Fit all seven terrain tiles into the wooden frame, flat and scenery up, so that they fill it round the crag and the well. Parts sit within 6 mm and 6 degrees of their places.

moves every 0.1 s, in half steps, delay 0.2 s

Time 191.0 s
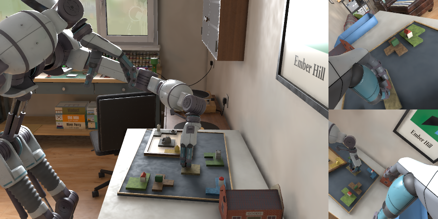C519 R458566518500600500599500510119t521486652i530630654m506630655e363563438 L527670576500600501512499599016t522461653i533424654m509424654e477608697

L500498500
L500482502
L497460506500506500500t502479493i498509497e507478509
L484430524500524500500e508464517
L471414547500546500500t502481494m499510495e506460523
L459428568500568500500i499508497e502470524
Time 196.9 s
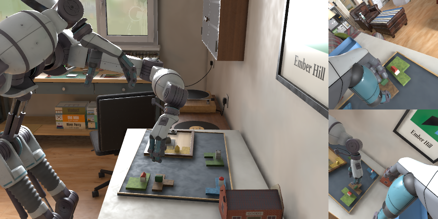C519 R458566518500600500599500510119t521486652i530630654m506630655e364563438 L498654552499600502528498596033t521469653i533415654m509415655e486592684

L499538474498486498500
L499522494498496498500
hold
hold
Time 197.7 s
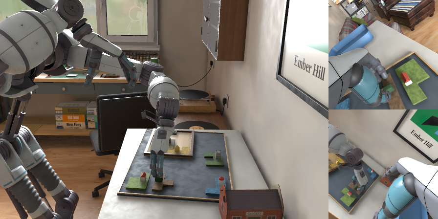C519 R458566518500600500599500510119t521486652i530630654m506630655e363563438 L498662543500600501511499599033t521469653i533415654m509416655e486596679

L500532500t500489500i500510500m500506499e498510498
L500524500t500494500i500504500m500506499
L500514500t500496500i500505500m500504500
L500506500t500498499i500501500m500501500
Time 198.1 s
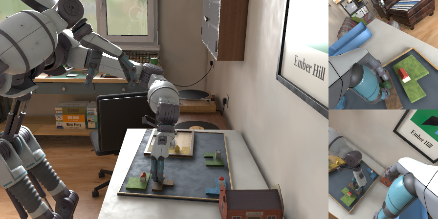C519 R458566518500600500599500510119t521486652i530630654m506630655e364563438 L498669544500600501511499599014t521459653i533424655m509425654e485599679

L500504500t501489496i499506498m500503498
Lt502481493i499508497m500507496
Lt502481494i499509497m500508496
Lt502481494i499510497
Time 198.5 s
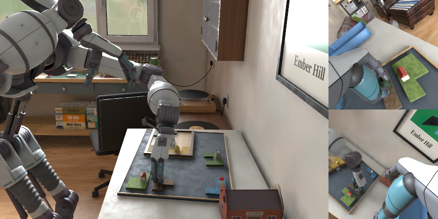C519 R458566518500600500599500510119t521486652i530630654m506630655e364563438 L498670544500600501511499599011t521457652i533426654m509426654e485599679

L500496500t502480493m499509496
L500480502
L501456510500504500500
L507426546500518498500t502481494
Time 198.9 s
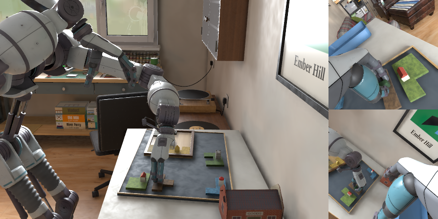C519 R458566518500600500599500510119t521486652i530630654m506630655e364563438 L498668544500600501511499599010t521457652i534426654m509426654e485599679

L511412585500532500500
L518432617500544500500e490468581
L520466635500552502500t502482494e482484582
L520490643500556502500e478498577
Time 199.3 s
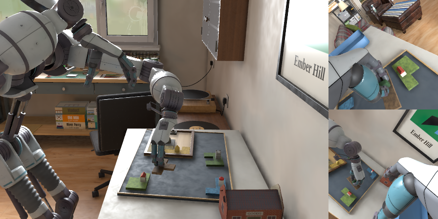C519 R458566518501600500599499510119t521486652i530630654m506630655e363563438 L500653559501600500531500595010t521457652i534426654m509426654e485592692

L520500643502556502500t502484495i498509497m499508497e477502569
L520502641502556502500e478496561
L520500641502556504500e479490552
L520502643504556504500e481488548
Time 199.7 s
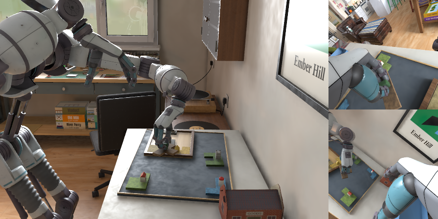C519 R458566518500600500599500510119t521486652i530630654m506630655e363563438 L504651589501600498566501575010t521457652i533426654m509426654e479592708

L521502645504554502500e483486546
L520502643504554502500e482484544
L522500642502556502500e482480540
L520502641504556502500e482480538
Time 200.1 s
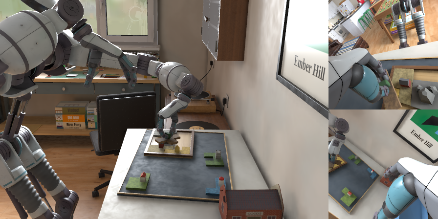C519 R458566518500600500599500510119t521486652i530630654m506630655e363563438 L508651619500600498590501543010t521457652i533426654m508426654e475589719

L518502641504556502500e482480540
L518504635504554502500e484470538
L518510621504548502500e489444533
L514530583504532500500e498448516
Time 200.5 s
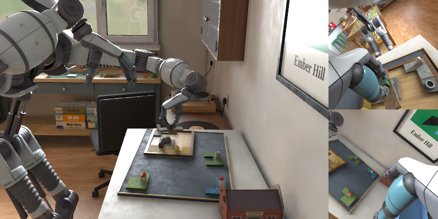C519 R458566518500600500599500510119t521486652i530630654m506630655e363563438 L512652648498600498600502504010t521457652i533426654m508426654e470584728

L506552544504516500500e502486502
L501554514e503512494
L500540504t502485495i499508497m500507497e503514494
L500518500
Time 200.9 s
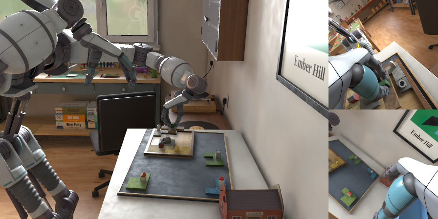C519 R458566518500600500599500510119t521486652i530630654m506630655e363563438 L514660659498600500599502489010t521457652i533426654m508426654e470580730

hold
hold
hold
L502506500
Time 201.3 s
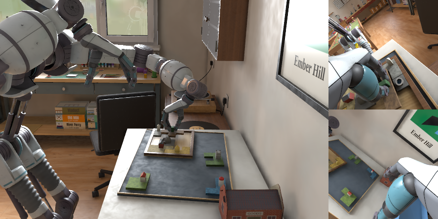C519 R458566518500600500599500510119t521486652i530630654m506630655e364563438 L514663659498600500599502489011t521457652i533426654m509426654e470581729

L502512500498500500500
L502512500
L500508500
L500506500
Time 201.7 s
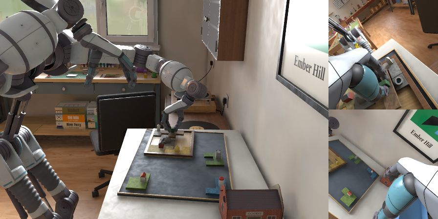C519 R458566518500600500599500510119t521486652i530630654m506630655e364563438 L514665659498600499599502489011t521457652i533426654m509426654e470582729

L498506500
L500506500
L500508500
L500508500
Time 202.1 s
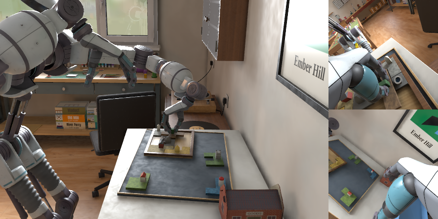C519 R458566518500600500599500510119t521486652i530630654m506630655e363563438 L514666659498600499599502489011t521457652i533426654m509426654e470582729

L498508500
L498504500
L498502500
L500500500
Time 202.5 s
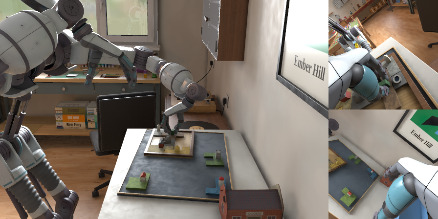C519 R458566518500600500599500510119t521486652i530630654m506630655e364563438 L514668659498600499599502489011t521457652i533426654m509426654e470583729

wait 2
Lt501492498i499505499m500504499
L500498500t500501500i500501500m500501500
L500496500i500499500m500499500
hold
Lt500500499i500499500m500499500
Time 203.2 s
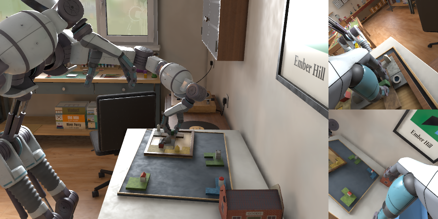C519 R458566518500600500599500510119t521486652i530630654m506630655e363563438 L514668659498600499599502489013t521459653i534425655m509425654e470583729

L500496500i500499500m500499500
L500480498t500505500i500495500m500495500
L497460492t500510501i500491500m500491500
L488438463t500510501i500491500m500491500e509474493
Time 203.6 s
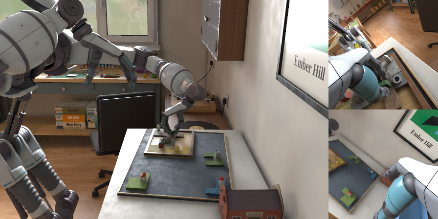C519 R458566518500600500599500510119t521486652i530630654m506630655e363563438 L514667659498600499599502489015t521460652i534424654m509423654e470582729

L479428430e520474476
L472448398e530484455
L468480379500500500500e538502436
L465498371e541510426
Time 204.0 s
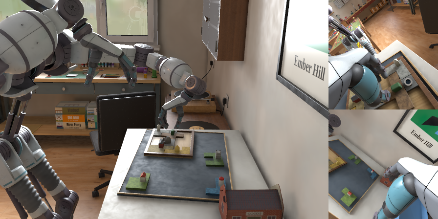C519 R458566519500600500599500510119t521486652i530630654m506630655e363563438 L511654649499600499599501489035t521470653i534414654m509414654e473578725

L465500371e538512420
L465500373e536512414
L463500371e533514410
L463502371e531516406
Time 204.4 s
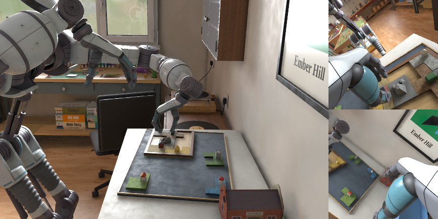C519 R459566518500600500599500510119t521486652i530630654m506630655e363563438 L504652622499600500599501489036t521470653i534414654m509414654e482580708

L465500371e528514401
L465500371e524510397
L463502371500500498500e519510394
L463500373e515510388
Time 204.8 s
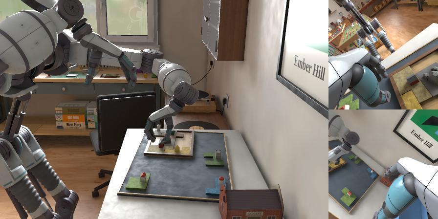C519 R458566518500600500599500510119t521486652i530630654m506630655e364563438 L496653595499600500599501489036t521470653i534414654m509414654e488582686

L463500373e509510389
L465500371e503508387
L465504375e497510386
L471516390e490514399
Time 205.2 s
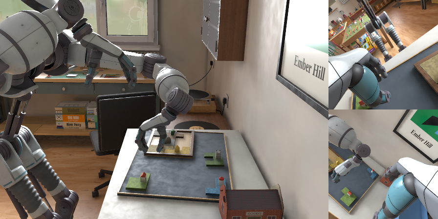C519 R458566518500600500599500510119t521486652i530630654m506630655e364563438 L488653568499600501599501489036t521470653i534414654m509414654e490584662

L477530414e488518419
L487536451
L496530482
L500518500
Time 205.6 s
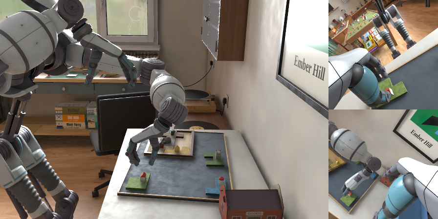C519 R458566518500600500599500510119t521486652i530630654m506630655e364563438 L482657546499600501599501489036t521470653i534414654m509414654e488588644

hold
hold
hold
L502514500t500498500i500501500m500502500
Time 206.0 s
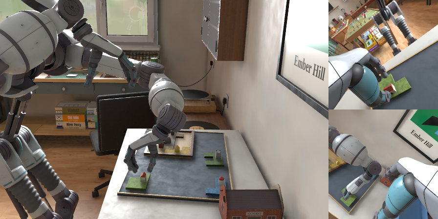C519 R458566519500600500599500510119t521486652i530630654m506630655e364563438 L482660545500600501599500489036t521470653i534414654m509414654e487589644

L502528500t500494500i500505500m500505500
L502538502t500491500i500508500m500508500
L500538502t500490500i500510500m500510500
L500532500t500496500i500505500m500505500e495510494
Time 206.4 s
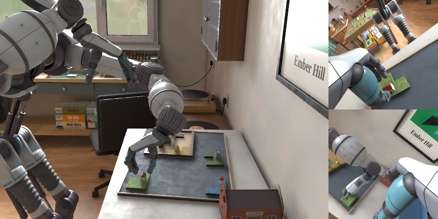C519 R458566518500600500599500510119t521486652i530630654m506630655e363563438 L482664545500600500599500489029t521467653i534417655m509417654e487592643

L500520498t500501500m500501500
Lt501496498i500501499m500501499
Lt502488496i499505498m499505497
Lt502481494i499508497m499508496
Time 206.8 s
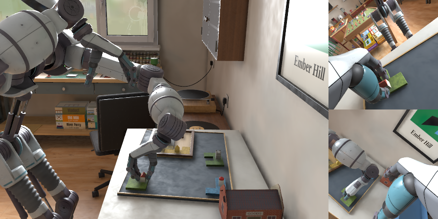C519 R458566518500600500599500510119t521486652i530630654m506630655e363563438 L482669545500600500599500489019t521462653i534423655m509423655e486594642

L500500502t502480494i498510497m499509496
Lm500509496
L500496500t502481494
L500480500i499510497
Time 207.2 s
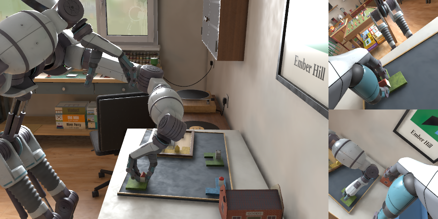C519 R458566518500600500599500510119t521486652i530630654m506630655e363563438 L482670545500600500599500489014t521459652i533424654m509424653e486594643

L503458506500494500500
L513428527500472500500e518466560
L523412550500448500500e521460606
L531430571498428502500e514472643
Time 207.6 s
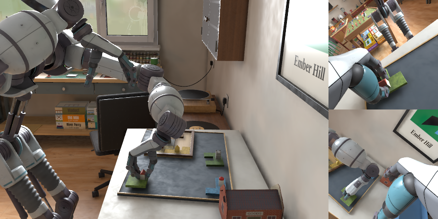C519 R458566518500600500599500510119t521486652i530630654m506630655e363563438 L483661547500600501600500497014t521459652i534424654m509424653e488590648

L536462583496416502500e500488663
L539490587498410502500e485498670
L541494584498408502500e474494665
L539500585498408502500e464490660
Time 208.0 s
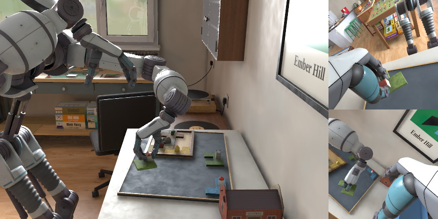C519 R458566518500600500599499510119t521486652i530630654m506630655e363563438 L490652561501600500589499545014t521459652i534424654m509424653e488585680

L539500587496408500500e457482653
L539498587496408500500e452472640
L537500585496408500500e448468626
L534498581498414500500e449468608
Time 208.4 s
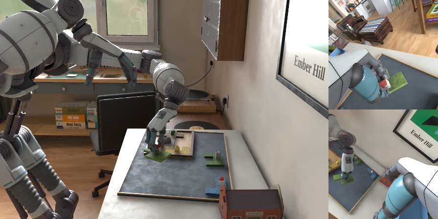C519 R458566518501600500599499510119t521486652i530630654m506630655e363563438 L498652579500600500542500591014t521459652i534424654m509424653e480581711

L532500575498420500500e445500594
L533500573498418500500e438546583
L534502577498416498500e433576573
L538500583500412498500e438562563
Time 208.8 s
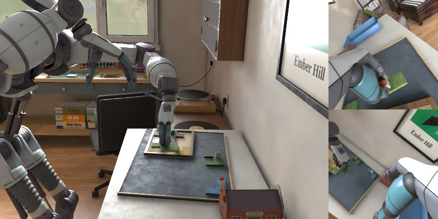C519 R458566518500600500599500510119t521486652i530630654m506630655e363563438 L506652597500600500473500596014t521459652i534424654m509424653e469582731

L539500587500410498500e452534545
L541498584500408498500e465518532
L538502583502408498500e478518518
L536504575502418498500e488516505
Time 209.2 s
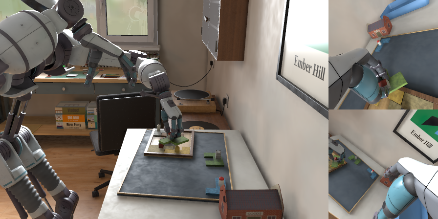C519 R458566519501600500599499510119t521486652i530630654m506630655e363563438 L513651613500600499425501567014t521459652i534424654m509424653e458591742

L531508563502430500500e496516498
L520524542502452500500e499518494
L510550519504478500500e499526492
L503562506504494500500e497526494
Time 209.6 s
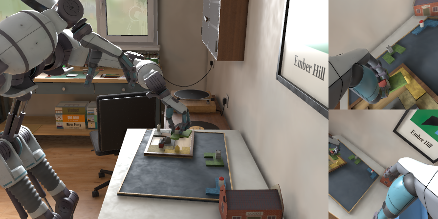C519 R458566518500600500599500510119t521486652i530630654m506630655e363563438 L520652627500600499401501517014t521459652i534424654m509424653e456594742

L500546500
L500524500
L500510500
hold
